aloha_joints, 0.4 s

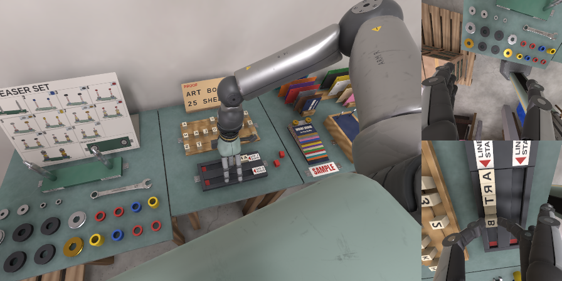R joints 97 41 -126 116 -60 -4 -10, 410 -217 867, -8 1 -100, -98 16 8, 17, tips 0 -19 145, 23 89 140, 0 15 146, -23 78 145. L joints 11 129 -4 127 -72 35 -143, 347 444 1177, 0 0 -100, 0 -100 0, 126, tips 0 76 145, 23 -74 147, 0 -74 147, -23 -74 147. Torso joints 795. Base. Head -23 56. Camera 119 -27 1509, 51 -22 -83, -39 -92 0
[0.197, 2.253, -0.074, 2.211, -1.248, 0.619, -2.496, 1.00, 0.000, 0.076, 0.145, 0.023, -0.074, 0.147, 0.000, -0.074, 0.147, -0.023, -0.074, 0.147, 1.685, 0.723, -2.193, 2.025, -1.053, -0.078, -0.172, 0.13, 0.000, -0.019, 0.145, 0.023, 0.089, 0.140, 0.000, 0.015, 0.146, -0.023, 0.078, 0.145, 0.795, 0.000, 0.000, 0.000, -0.402, 0.978]

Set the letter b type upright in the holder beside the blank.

[0.197, 2.253, -0.074, 2.211, -1.248, 0.619, -2.496, 1.00, 0.000, 0.076, 0.145, 0.023, -0.074, 0.147, 0.000, -0.074, 0.147, -0.023, -0.074, 0.147, 1.630, 0.744, -2.142, 2.008, -1.083, -0.104, -0.198, 0.02, 0.000, -0.009, 0.141, 0.023, 0.089, 0.140, 0.000, 0.002, 0.141, -0.023, 0.079, 0.145, 0.795, 0.000, 0.000, 0.000, -0.400, 0.977]
